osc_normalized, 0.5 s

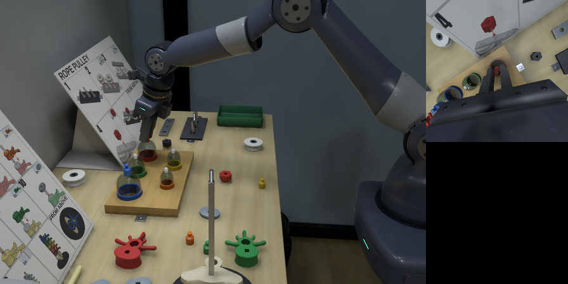R 693 -187 91, 28 -9 -96, -27 -96 1, 16. Base. Camera 424 756 558, 9 -89 -45, -100 -10 0

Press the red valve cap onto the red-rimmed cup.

[0.000, 0.000, 0.000, 0.000, 0.000, 0.000, 0.46, 0.000, 0.000, 0.000]
